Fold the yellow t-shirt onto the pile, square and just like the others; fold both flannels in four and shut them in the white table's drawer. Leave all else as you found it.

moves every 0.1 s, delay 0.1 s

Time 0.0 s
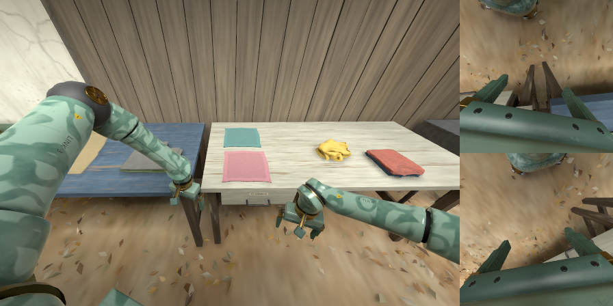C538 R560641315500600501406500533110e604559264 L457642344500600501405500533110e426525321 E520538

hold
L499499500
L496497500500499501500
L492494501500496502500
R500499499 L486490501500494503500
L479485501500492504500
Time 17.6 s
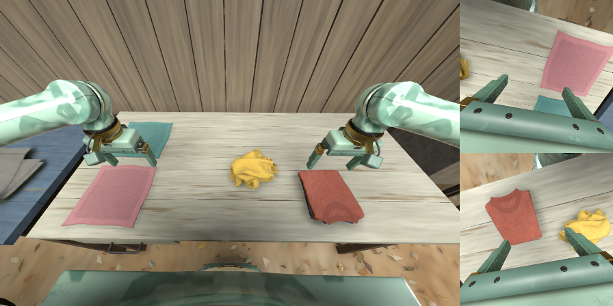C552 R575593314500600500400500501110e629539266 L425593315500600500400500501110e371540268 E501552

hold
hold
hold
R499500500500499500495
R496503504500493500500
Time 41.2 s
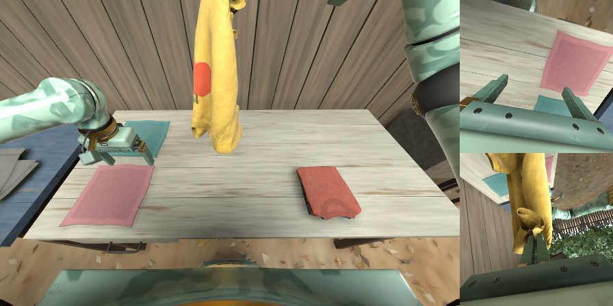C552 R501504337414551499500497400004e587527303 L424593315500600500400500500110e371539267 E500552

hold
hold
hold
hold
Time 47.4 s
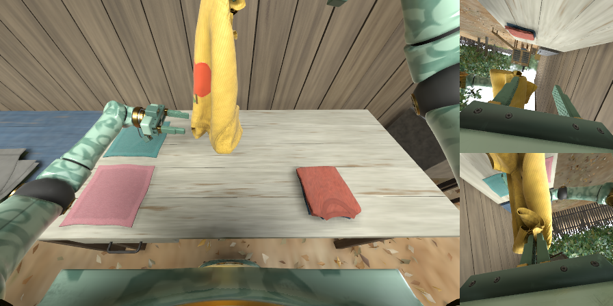C552 R501505337414551499499497400004e587527303 L461584354599510501499500600069e403578282 E500552

L503489513500500488500e523502513
L503493508500500493500e514500508
Le505500502
hold
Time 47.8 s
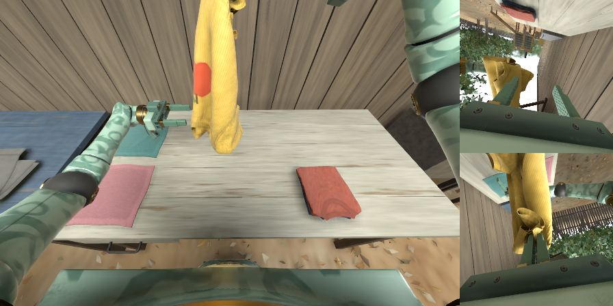C552 R501504337414551499499497400004e587527303 L462580359600496501499500600069e409578286 E500552

R500499499 L499499499
hold
L499500498500500501500
R501504501502499496500 L494502492500499506500e492504491
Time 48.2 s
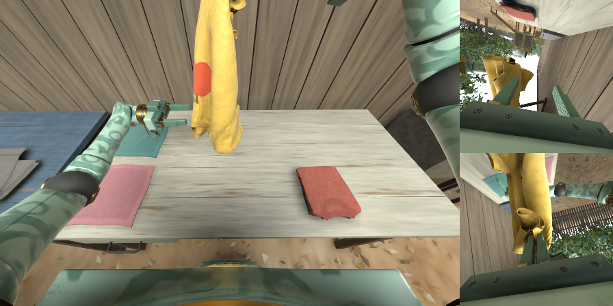C552 R501504337414551499500497400004e587527303 L462580358600497501499500600069e409578285 E500552

R501510502504499491500 L489506485500499512500e484507484
R501512501506499488500 L486507481500499516500e478505482
R502512502506498488500 L486508481500499516500
R502511503507497489500 L486507481500500515500
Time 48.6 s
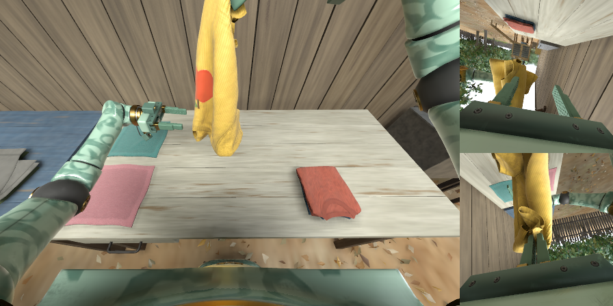C552 R501509338421561501501503400004e585523304 L458582352599515502498500600069e401580278 E500552

R502512503507497489500 L486507482500500515500
R502511503507497489500 L486507483500500515500
R502511503507497490500 L486506483500500514500
R502511503507496490500 L487506484500500514500
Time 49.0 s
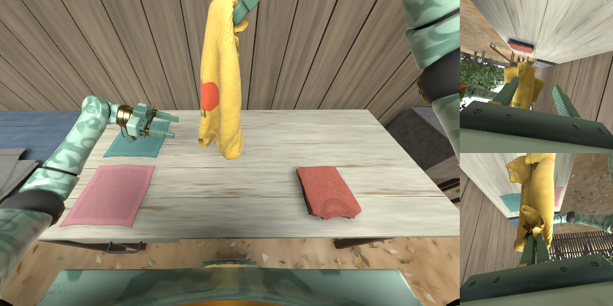C552 R502513339430572504506511401004e584520304 L453585346594534503497500600069e394579273 E500552

R502511503507496490500 L488506485500500514500
R502510504507495490500 L488505487500500513500
R502510504507495491500 L487505488500500512500
R502510503507495491500 L488505489500500512500
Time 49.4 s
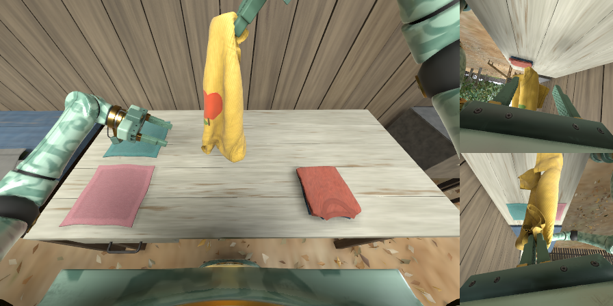C552 R503518341441581507515520403004e581518304 L447588340585552503497500600069e386575269 E500552

R502511503507495491500 L489505491500500512500
R502510503507494492500 L490504492500500511500
R502510504507493493500 L490504493500500510500
R502510504507493492500 L490504493500500510500
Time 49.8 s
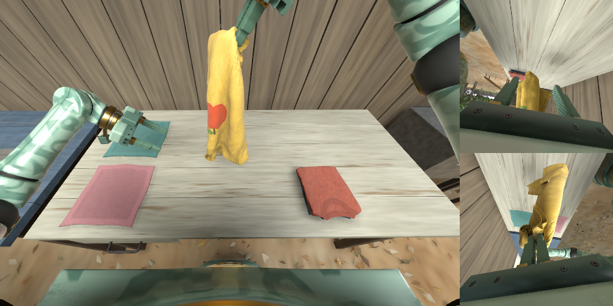C552 R504523343452587512527527408004e578518305 L442591335574567503497499600069e381570266 E500552

R501510503507493492500 L490504493500500511500
R501509503507492492500 L490503493499500510500
R501509504507491492500 L490503493500500510497
R501509505507491492500 L490504493500500510500
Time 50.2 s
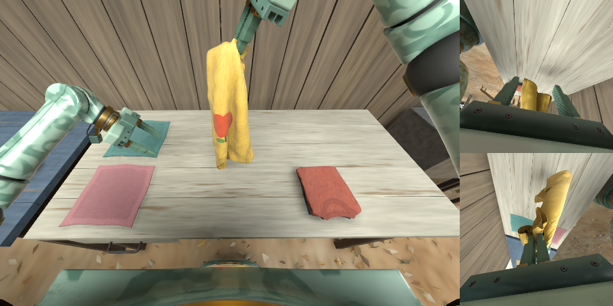C552 R504528345461591516541532414004e576518305 L438592332563578502497499600069e378566265 E500552

R501510504507491491500 L491503494500500510497
R501510503507490491500 L491503494500500510500
R501509504506489492500 L490502495500500509500
R500509504506488492500 L491502495500500509500
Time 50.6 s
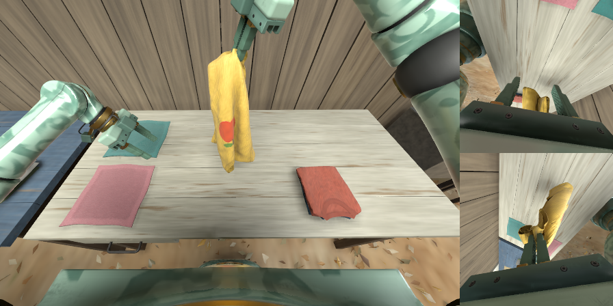C552 R505532347471593520556534425004e573520306 L434594330550586503497499600065e377563264 E500552

R500509504506488492500 L491503495500499509496
R500509504506488492500 L492503495500499508500
R500508504506487491500 L492502495500500508500
R500508504506486491500e491509502 L492502496500500508500
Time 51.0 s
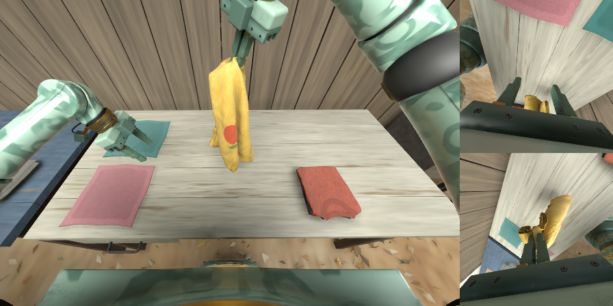C552 R505536349477595523571532437004e571521307 L430595328540591503496499600061e375562264 E500552

R500509504506486492500 L493502496500500508495
R500509505505486492500 L493502497500500507500
R500509505505485491500 L494501497500500507497
R499509504505485492500 L494501497500500507500
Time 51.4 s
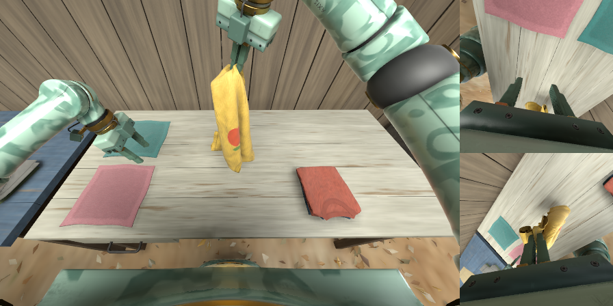C552 R505540351484595527586527456004e567525308 L427597327530595503496498600056e375560264 E500552

R499508504504485492500 L494501498500500507500
R499508504504484492500 L495501499500500506500
R499508504504484492500 L496501499500500505500
R500505502503490495500 L498501499
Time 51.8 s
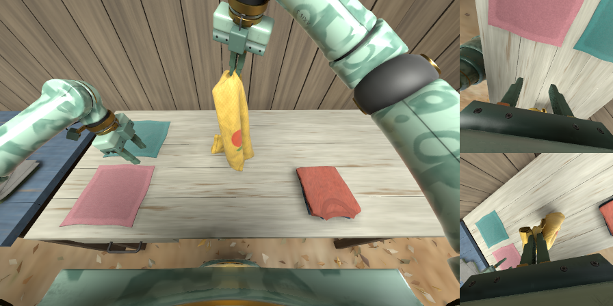C552 R504545354490595530597516481004e564530308 L424598326519598503497498600053e375559266 E500552

L499500499500500501497
hold
hold
hold
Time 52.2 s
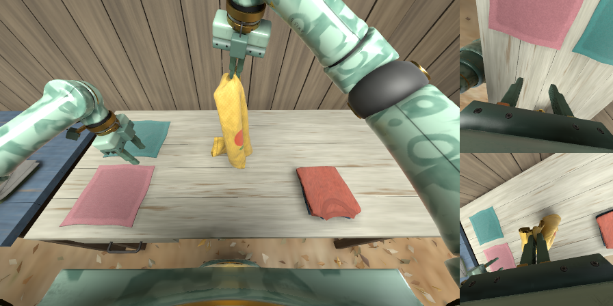C552 R504545354491595531598513487004e564530308 L424598326517598502497498600053e375559266 E500552

R500499500
hold
R500499499500499500500
hold
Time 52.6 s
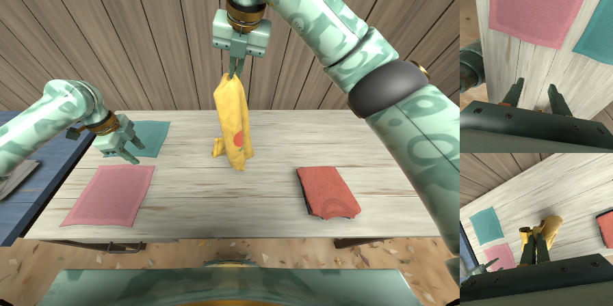C552 R504545354491595531598513487004e564530308 L424598326517598502497498600050e375559266 E500552

hold
hold
hold
hold
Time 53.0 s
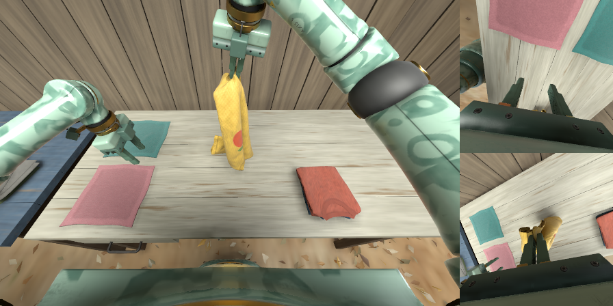C552 R504545354491595531598513487004e564530308 L424598326517598502497498600050e375559266 E500552

hold
hold
hold
hold
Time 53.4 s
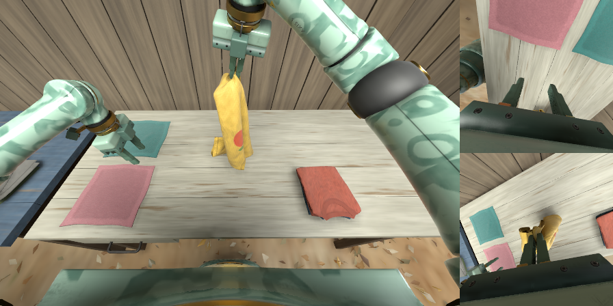C552 R504545354491595531598513487004e564530308 L424598326517598502497498600050e375559266 E500552

hold
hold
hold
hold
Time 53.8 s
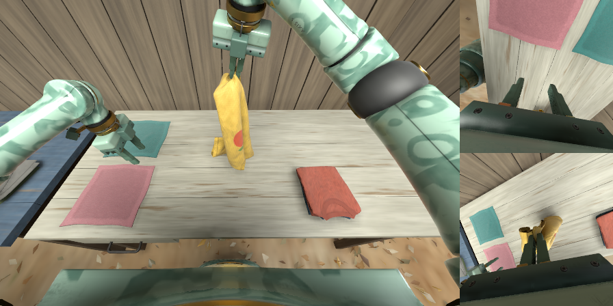C552 R504545354491595531598513487004e564530308 L424598326517598502497498600050e375559266 E500552

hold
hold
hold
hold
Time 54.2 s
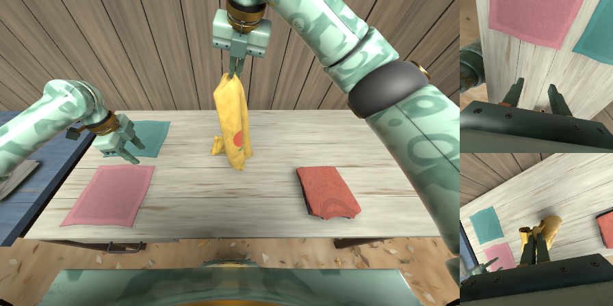C552 R504545354491595531598513487004e564530308 L424598326517598502497498600050e375559266 E500552

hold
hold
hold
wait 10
R500510497499500499500
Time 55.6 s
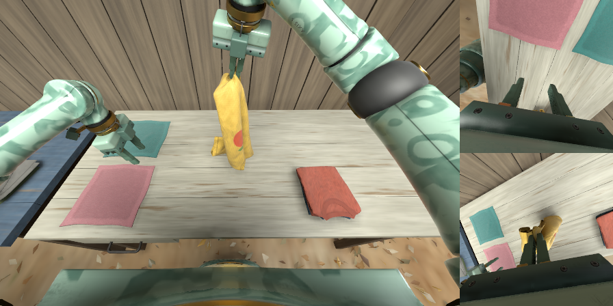C552 R504545354491595531598513487004e564530308 L424598326517598502497498600050e375559266 E500552

R500521494498500499500
R501526492497500498500
R502526491e503517500
R501526489498500499500e504519499
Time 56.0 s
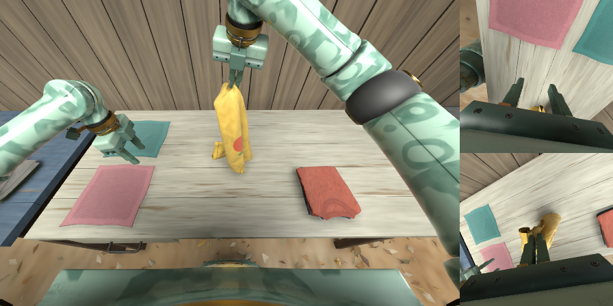C552 R504554352493596528598511487004e565536308 L424598326518598502497498600050e375559266 E500552

R501526489497500499500e505519498
R500525488497500499500e504517498
R500526488497500499500
R500526487
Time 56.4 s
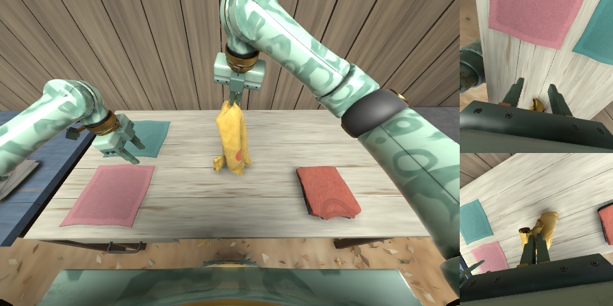C552 R504565347494597525599510486004e567544307 L424598326517598502497498600050e375558266 E500552

R501526486498500500500
R501526485497500500500
R500527484497500500500
R500527482497500500500
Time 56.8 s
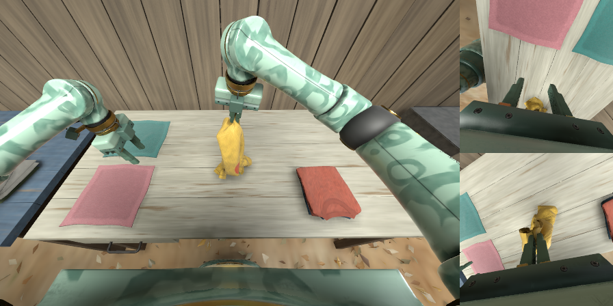C552 R504577341494598521599509485004e570552305 L424598326517598502497498600050e375558266 E500552

R501527481e504522493
R501527481498500500500
R500527480497500500500
R500527479
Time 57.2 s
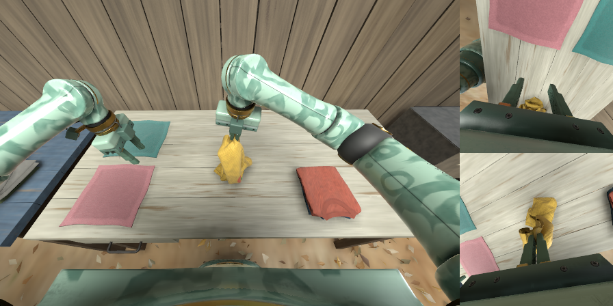C552 R505589333494598518598509485004e572561302 L424598326518598502497498600050e375558266 E500552

R501526479498499499500
R501525479497499499500
R500525479497500500500e502520489
R500525479497500500500
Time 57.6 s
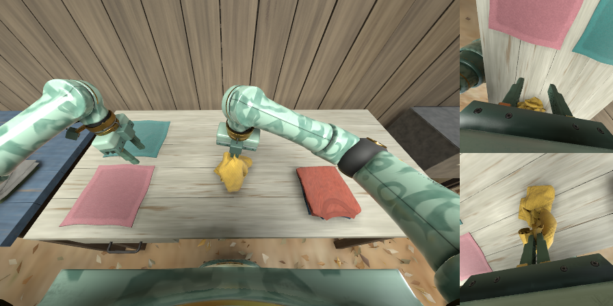C552 R505600325495599514599507485004e574569298 L424598326518598502497498600050e375558266 E500552

R501525478497500500500
R501524478497500499500
R500523477497500499500
R500523476497500499500
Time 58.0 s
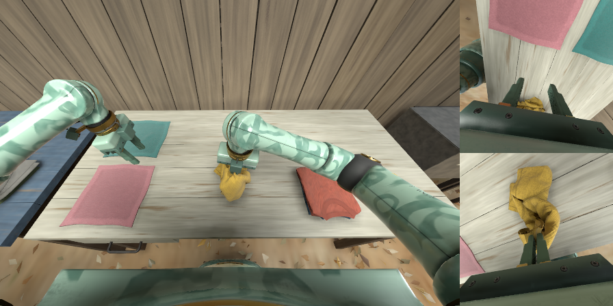C552 R505610317495599511599507484004e575574295 L424598326518598502497498600050e375559266 E500552

R501523476497500499500e501517487
R501523476497500499500e501517487
R501522475497500499500e500515488
R501522475497500498500e500514488
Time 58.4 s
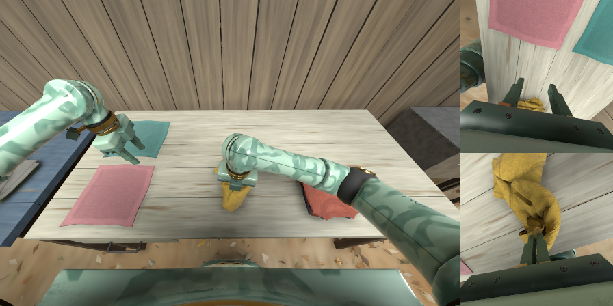C552 R505621305497600506599504484004e576583288 L424598326518598502497498600050e375559266 E500552

R501522474496500498500
R501521473496500498500
R501519475497500498500
R500512484
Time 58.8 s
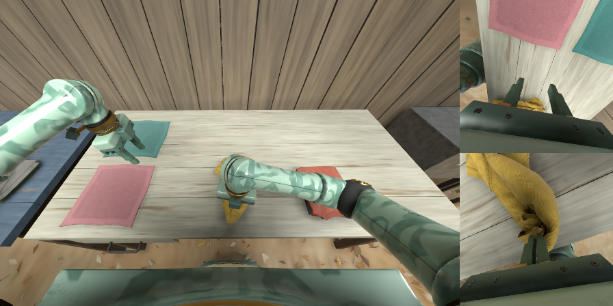C552 R505630296499600502599501483004e576587284 L424598326517598502497498600050e375559266 E500552

R500504494
hold
hold
hold
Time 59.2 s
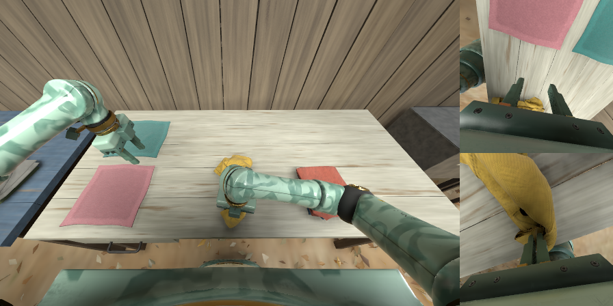C552 R505633291500600500599500483004e576589282 L424598326517598502497498600050e375559266 E500552

hold
R500503500500500500520
R500506500500500500538
R500506500
R500504499500499500515
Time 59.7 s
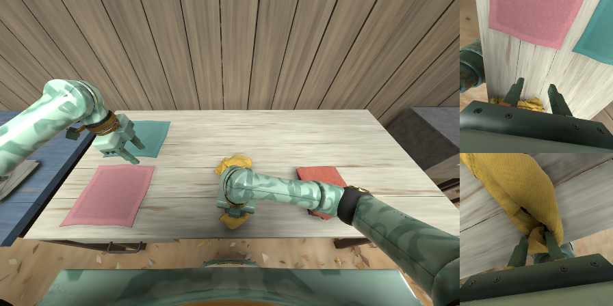C552 R505635292500600500599500483042e576589281 L424598326517598502497498600050e375559266 E500552

hold
R501500500500500500500
R501494501
R502488501
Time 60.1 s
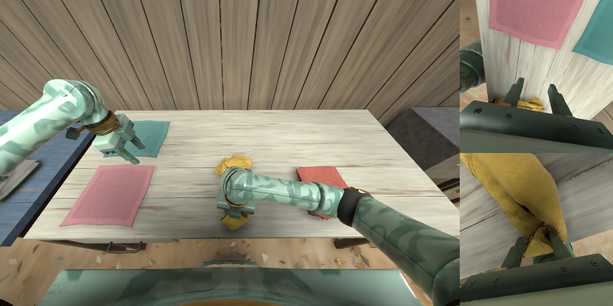C552 R506634292500600500599500484050e576590281 L424598326517598502497498600050e375559266 E500552

R503478502e502489511
R504469504e502482517
R505461505e503473523
R506460505e504469525
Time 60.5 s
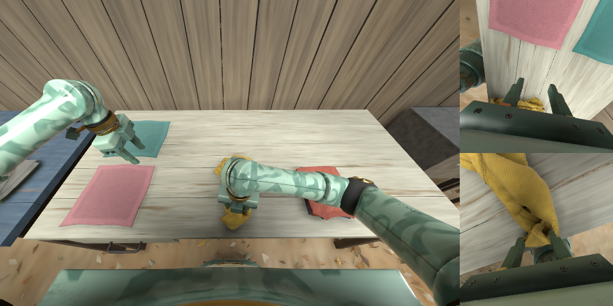C552 R507624293500600500599500484050e577585286 L424598326518598502497498600050e375559266 E500552

R504474503499500499500e502479516
hold
R500499500
hold
